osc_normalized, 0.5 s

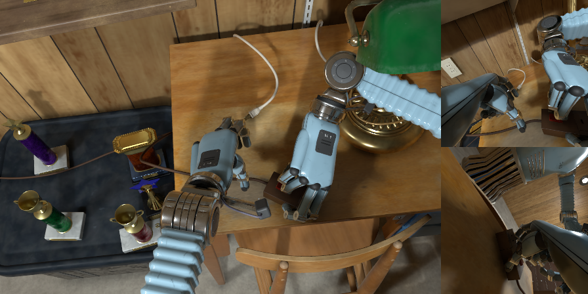R 489 -182 25, 38 28 -88, -57 82 1, 48, tips 16 57 129, 26 125 128, 6 119 127, -10 65 58, -22 63 51. L 590 -156 78, -23 -20 -95, -66 76 0, 68, tips 16 -43 128, 25 -128 127, 7 -128 127, -9 -63 72, -21 -60 63. Camera 366 89 794, 34 -30 -89, -76 -64 -8

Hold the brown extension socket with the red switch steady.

[0.000, 0.000, 0.000, 0.000, 0.000, 0.000, 0.39, 0.000, 0.000, 0.000, 0.000, 0.000, 0.000, 0.000, 0.000, 0.000, 0.000, 0.000, 0.000, 0.000, 0.000, 0.000, -0.145, -0.040, -0.071, 0.002, -0.003, -0.538, 0.12, 0.002, -0.093, -0.001, 0.000, 0.056, -0.001, 0.000, 0.051, -0.006, 0.000, 0.001, -0.018, -0.003, 0.001, -0.021]
